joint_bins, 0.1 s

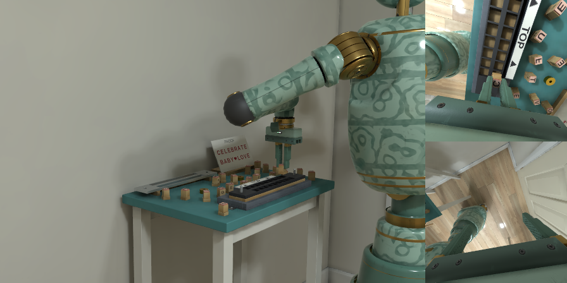R joints 41 88 -10 115 161 -150 89, 339 -457 342, 0 0 -100, 0 -100 0, 110. L joints 57 46 -75 126 98 -114 34, 346 174 80, 0 -1 -100, 98 20 0, 17. Torso joints 348. Base. Camera -804 1380 438, 77 -61 -17, -62 -78 1

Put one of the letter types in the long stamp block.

128 128 128 128 128 128 128 255 128 127 127 127 128 127 129 1 128 128 128 128
